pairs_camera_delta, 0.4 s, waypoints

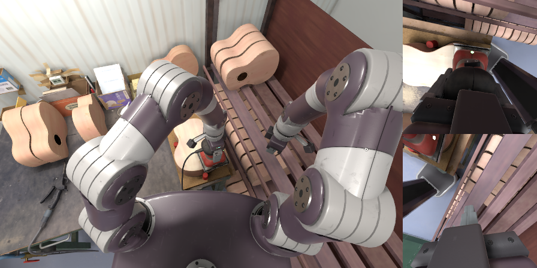R 264 60 712, 0 51 86, 52 -73 43, 0. L 46 66 767, 2 53 85, 32 80 -51, 80. Base. Camera 1660, 0 -52 -86

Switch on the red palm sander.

R: position x=+0 y=+0 z=+0 grip=+1 | L: position x=-5 y=+8 z=+1 rotation rx=-0.5 ry=-0.6 rz=+0.2 grip=-10 | base forward=+0 left=+0 turn_left=+0.0
